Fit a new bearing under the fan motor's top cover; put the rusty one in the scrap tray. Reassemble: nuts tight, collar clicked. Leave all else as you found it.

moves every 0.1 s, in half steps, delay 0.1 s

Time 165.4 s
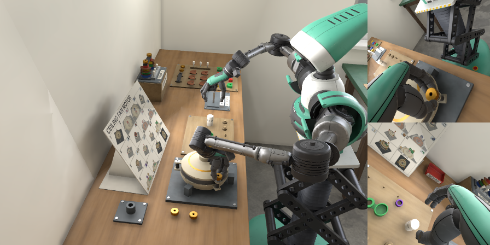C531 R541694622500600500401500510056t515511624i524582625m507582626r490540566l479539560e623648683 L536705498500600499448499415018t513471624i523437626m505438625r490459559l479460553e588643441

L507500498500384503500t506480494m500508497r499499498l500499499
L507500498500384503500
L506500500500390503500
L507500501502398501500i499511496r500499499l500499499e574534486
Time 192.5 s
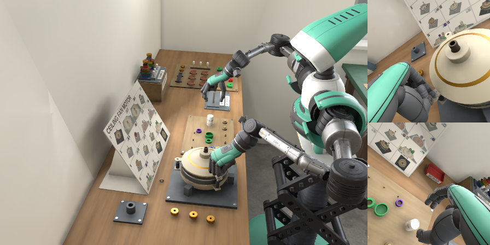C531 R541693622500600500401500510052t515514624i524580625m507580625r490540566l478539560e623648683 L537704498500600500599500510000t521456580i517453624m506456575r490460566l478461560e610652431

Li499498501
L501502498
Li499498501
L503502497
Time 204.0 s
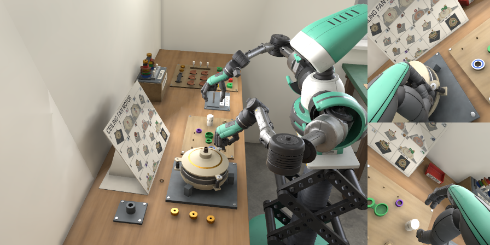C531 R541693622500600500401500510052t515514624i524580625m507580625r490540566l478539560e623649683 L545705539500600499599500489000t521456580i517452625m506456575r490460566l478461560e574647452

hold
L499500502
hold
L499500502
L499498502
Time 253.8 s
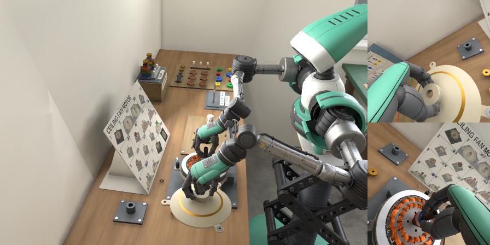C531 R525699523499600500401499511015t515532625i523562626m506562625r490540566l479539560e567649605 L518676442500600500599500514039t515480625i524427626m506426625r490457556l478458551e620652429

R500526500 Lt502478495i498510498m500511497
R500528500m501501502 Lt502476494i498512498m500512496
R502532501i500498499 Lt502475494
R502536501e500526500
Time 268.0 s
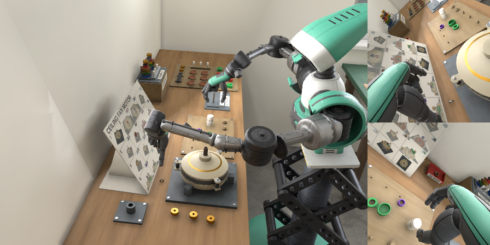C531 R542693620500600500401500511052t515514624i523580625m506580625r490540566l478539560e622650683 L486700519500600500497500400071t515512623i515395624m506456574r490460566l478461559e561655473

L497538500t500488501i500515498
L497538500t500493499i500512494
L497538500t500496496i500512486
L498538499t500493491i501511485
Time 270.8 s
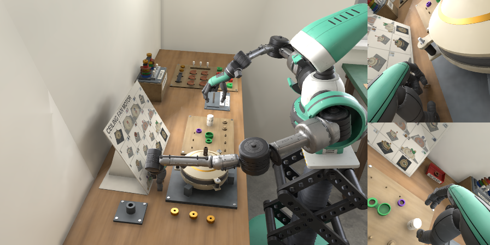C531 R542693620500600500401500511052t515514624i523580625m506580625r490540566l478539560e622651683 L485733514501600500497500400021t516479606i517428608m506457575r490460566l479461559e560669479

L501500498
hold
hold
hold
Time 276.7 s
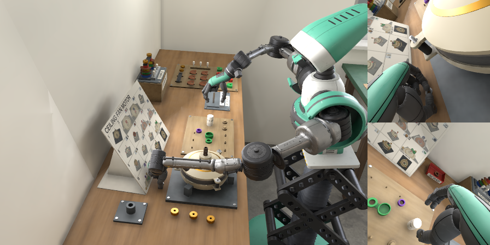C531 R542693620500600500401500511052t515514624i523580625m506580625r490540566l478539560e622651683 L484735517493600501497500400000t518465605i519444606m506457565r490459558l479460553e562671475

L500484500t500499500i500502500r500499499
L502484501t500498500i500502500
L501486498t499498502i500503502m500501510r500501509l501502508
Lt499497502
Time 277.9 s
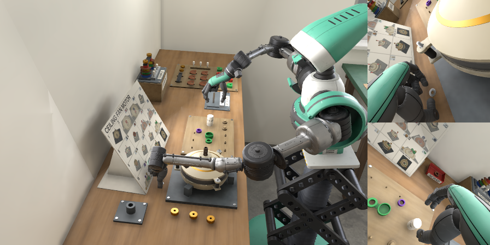C531 R542693620500600500401500511052t515514624i523580625m506580625r490540566l478539560e622651683 L484732516493600501497500400015t517474607i517431608m506457574r490460566l479461560e562670474

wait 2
L500500503500504497500
L500502506501512493500
L499504507502516491500
L499508504502516491500
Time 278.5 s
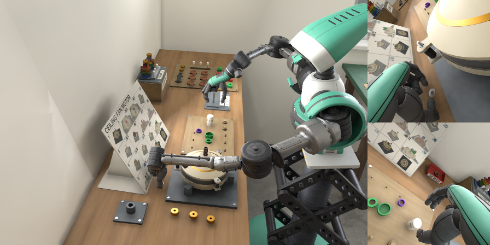C531 R542693620500600500401500511052t515514624i523580625m506580625r490540566l478539560e622651683 L484732517496600501493501400015t517474607i517431608m506457574r490460566l479461560e561670478

L499510502500512494500
L502510501500506497500
hold
L501502498
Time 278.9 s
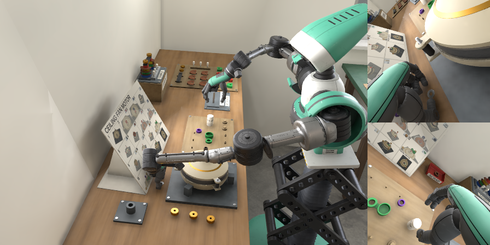C531 R542693621500600500401500511052t515514624i523580625m506580625r490540566l478539560e622651683 L484734518500600503485503401015t517475607i517431608m506457574r490460566l479461560e557669492

hold
hold
hold
L500500500
hold
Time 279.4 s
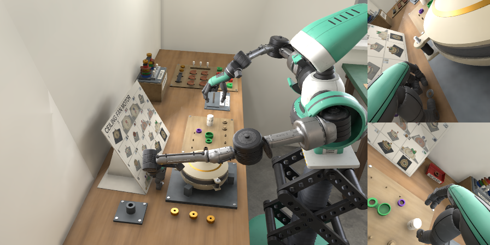C531 R542693620500600500401500511052t515514624i523580625m506580625r490540566l478539560e622651683 L485734518500600503485503401015t517475607i517431608m506457574r490460566l479461560e557669492

L500502500
hold
L500502500
L500502500
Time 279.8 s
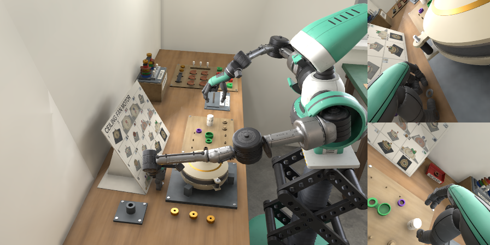C531 R542693620500600500401500511052t515514624i523580625m506580625r490540566l478539560e622651683 L484735518500600502485503401015t517475607i517431608m506457574r490460566l479461560e557669493

L502504501
hold
hold
L500502500t500496500i500504500
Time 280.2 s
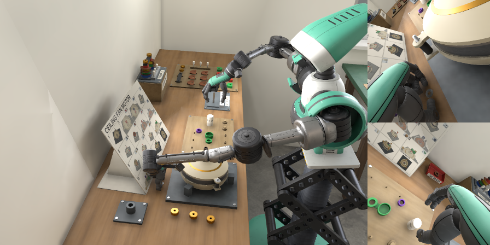C531 R542693620500600500401500511052t515514624i523580625m506580625r490540566l478539560e622651683 L485735518500600502485502401015t517475607i517431608m506457574r490460566l479461560e557669494

Lt501495500i501505500
Li501505500
Li500505500
Lt500499500i500505500
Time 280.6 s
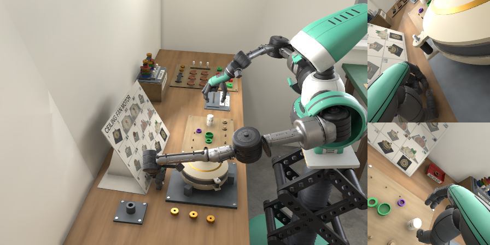C531 R542693620500600500401500511052t515514624i523580625m506580625r490540566l478539560e622651683 L484735518500600502485502401009t518471606i518436608m506457574r490460566l479461560e557669494

Lt500499500i501505500
L500504500t500497500i501505500
Lt500496500i501505500
L501502498t499500500i499500500
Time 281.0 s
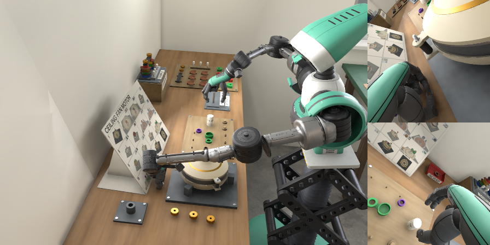C531 R542693620500600500401500511052t515514624i523580625m506580625r490540566l478539560e622651683 L484735518500600503485503401005t518469606i519441608m506457574r490460566l479461560e557669495

Lt500498498i500502498m500500499r500500498l500500499
Lt500496498i500503498m500500497r500500497l500500497
L500502500i501504498r500500497
Lm500500497r500500497l501500497
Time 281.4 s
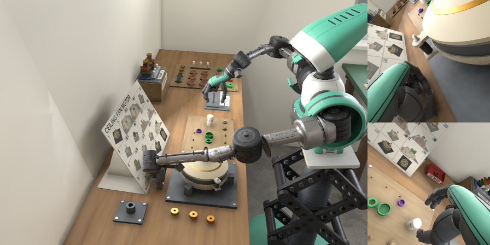C531 R542693620500600500401500511052t515514624i523580625m506580625r490540566l478539560e622651683 L485735518500600502485503401004t517468606i518441608m506457573r490460565l479461559e557669494

Lm500500497r500500497
Lm500500497r500500497l501499498
Lm500500497r500500497l500500498
hold
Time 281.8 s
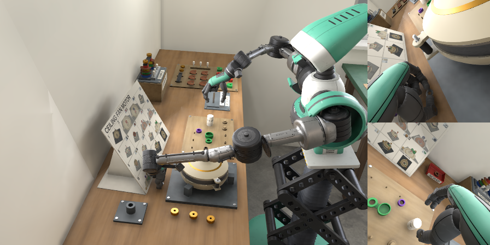C531 R542693620500600500401500511052t515514624i523580625m506580625r490540566l478539560e622651683 L485735518500600502485502401004t518468606i519440608m506457569r490460561l479461555e557669494

Lm500500497r500499498l500499498
hold
hold
L500500500m500499499r499499499l500499499
L500498500
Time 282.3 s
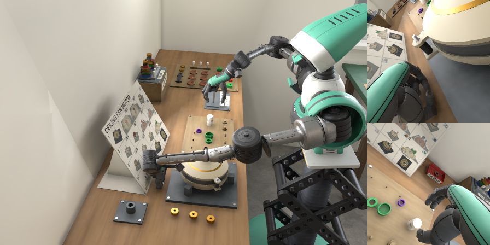C531 R542693620500600500401500511052t515514624i523580625m506580625r490540566l478539560e622651683 L485735518500600502485502401004t518468606i519440608m506457565r490459558l479459553e557669494

L500494500
L500492500
L501486498
L501484498
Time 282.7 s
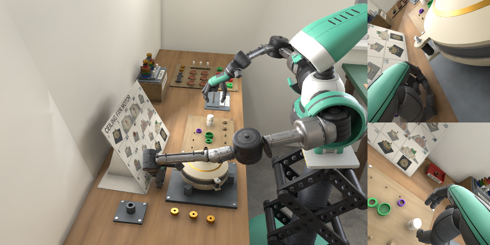C531 R542693620500600500401500511052t515514624i523580625m506580625r490540566l478539560e622651683 L484734518500600502485502401004t518468607i519441608m506456564r490458558l478459552e557669492

L501482498
L500482500
L502488501
L502496501
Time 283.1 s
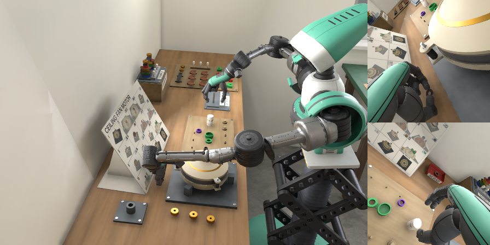C531 R542693620500600500401500511052t515514624i523580625m506580625r490540566l478539560e622651683 L484730518500600502485502401004t518468607i519441608m506456564r490458558l478459552e558668488

hold
hold
L500488500
L500476500
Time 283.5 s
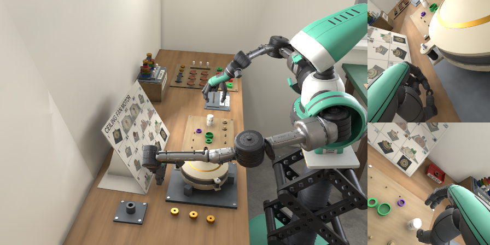C531 R542693620500600500401500511052t515514624i523580625m506580625r490540566l478539560e622651683 L485730518500600503485503401004t518468607i519441608m506456564r490458558l478459552e558668488

L501464498
L501458498
L500454500
L500450500
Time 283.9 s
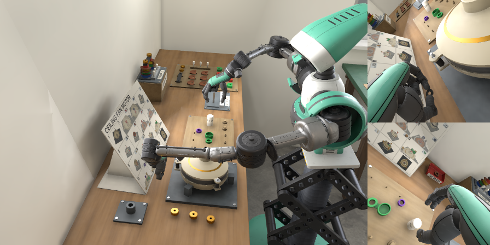C531 R542693620500600500401500511052t515514624i523580625m506580625r490540566l478539560e622651683 L485722518500600503485503401004t518468607i519441608m506456564r490458558l478459552e558666484

L501450498
L502450501
L507452504
L513456506e506480474
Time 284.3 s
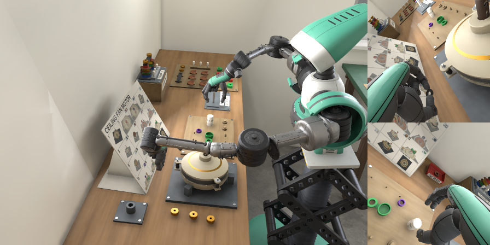C531 R542693620500600500401500511052t515514624i523580625m506580625r490540566l478539560e622651683 L485711518500600503485503401004t518468607i519441608m506456564r490458558l478459552e558662481

L525470513
L536484520
L540500523
L539504522
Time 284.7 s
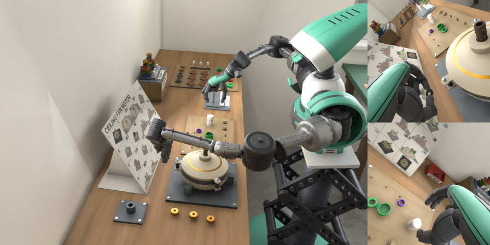C531 R542693620500600500401500511052t515514624i523580625m506580625r490540566l478539560e622651683 L491706521500600502485502401004t518468607i519441608m506456564r490458558l478459552e561660473

L531506519
L524506512
L513504506
hold
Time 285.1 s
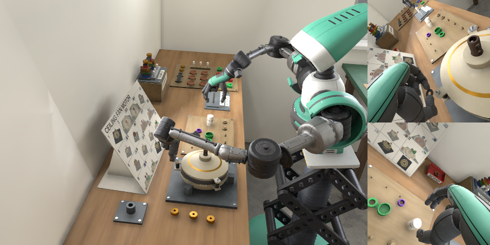C531 R542693620500600500401500511052t515514624i523580625m506580625r490540566l478539560e622651683 L497707525500600503485503401004t518468607i519441608m506456564r490458558l478459552e564662467

hold
L507502498
L513504497
L512506495
L508508496
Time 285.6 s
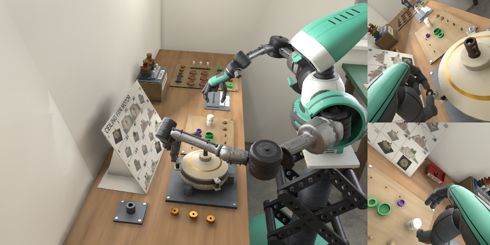C531 R542693620500600500401500511052t515514624i523580625m506580625r490540566l478539560e622651683 L498708525500600503485503401004t518468607i519441608m506456564r490458558l478459552e565663465

L504506498
L500502500
hold
hold
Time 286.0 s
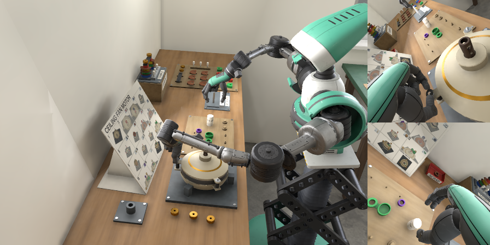C531 R542693620500600500401500511052t515514624i523580625m506580625r490540566l478539560e622651683 L499709524501600503485503401004t518468607i519441608m506456564r490458558l478459552e566663464

L501500498
L501502498
L500504500
L500506500
L500506500
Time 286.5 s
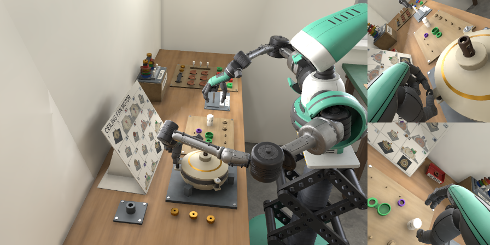C531 R542693620500600500401500511052t515514624i523580625m506580625r490540566l478539560e622651683 L499710524500600503485503401004t518468607i519441608m506456564r490458558l478459552e566664464

L500504500
L500504500
L500506500
L500506500
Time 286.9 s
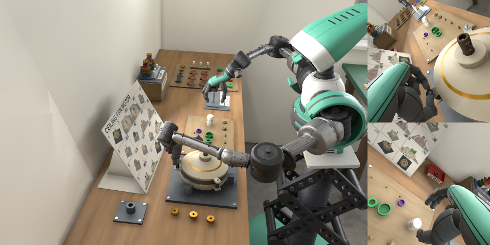C531 R542693620500600500401500511052t515514624i523580625m506580625r490540566l478539560e622651683 L499711524500600503485503401004t518468607i519441608m506456564r490458558l478459552e566664465

hold
L500502500
hold
hold
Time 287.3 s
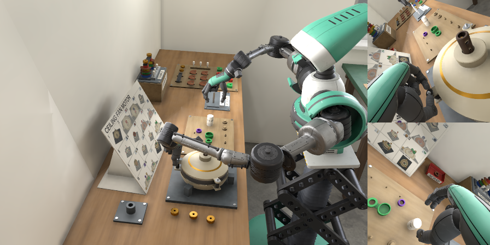C531 R542693620500600500401500511052t515514624i523580625m506580625r490540566l478539560e622651683 L499712524500600503485503401004t518468607i519441608m506456564r490458558l478459552e566664465

hold
Lt500498499i500502500
Lt499500500i500501500
Lt500501500i500499500
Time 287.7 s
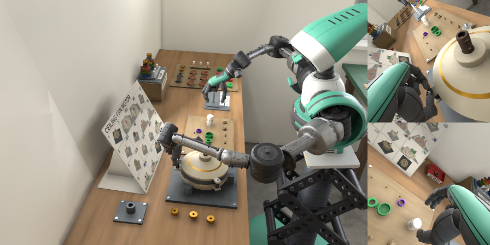C531 R542693620500600500401500511052t515514624i523580625m506580625r490540566l478539560e622651683 L499712524500600503485503401004t518468607i518440608m506456564r490458558l478459552e566664465

Lt500502500i500498499
Lt500503500i500497500
Lt500507501i499492500m500501504r500500502l500501502
Lt500505500m500500506l501503503
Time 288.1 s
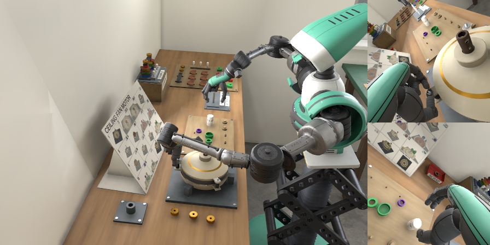C531 R542693620500600500401500511052t515514624i523580625m506580625r490540566l478539560e622651683 L499712524500600503485503401008t517470607i518438608m506456564r490459558l478459552e566664465

Lm500500506r500501506l501502504
Lm500500506
Lr500501505l500500502
Lr500500502l500500502
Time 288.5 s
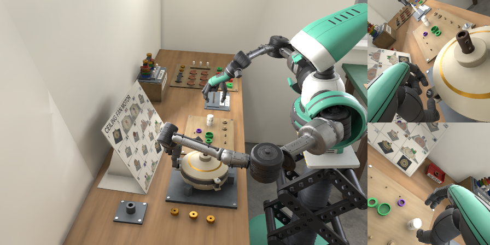C531 R542693620500600500401500511052t515514624i523580625m506580625r490540566l478539560e622651683 L499712524500600503485503401015t518475607i517432608m506456573r490460564l479461557e566664465

Lr500500502
Ll500500502
hold
L501494498
L501484498
L500472500
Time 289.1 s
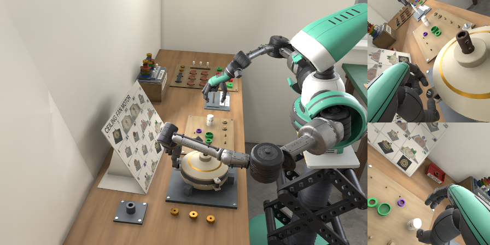C531 R542693620500600500401500511052t515514624i523580625m506580625r490540566l478539560e622651683 L499712524501600503485503401015t518475607i517432608m506456574r490460566l478461559e566664465

L500460500
L500450484499498502500
L499444457497494500500e511472475
L498458428498482499500e526476457
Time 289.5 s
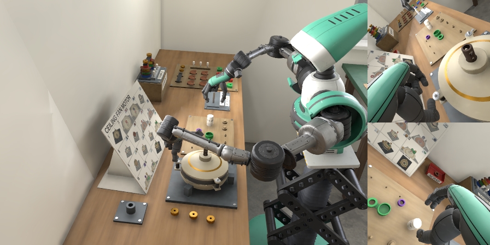C531 R542693621500600500401500511052t515514624i523580625m506580625r490540566l478539560e622651683 L499704523500600502485502401015t518475607i517432608m506456574r490460566l478461559e566662464

L496484405500464500500e544490438
L497504395500448500500e560496428
L498510391498440499500e566496430
L498508391498436499500e568494437
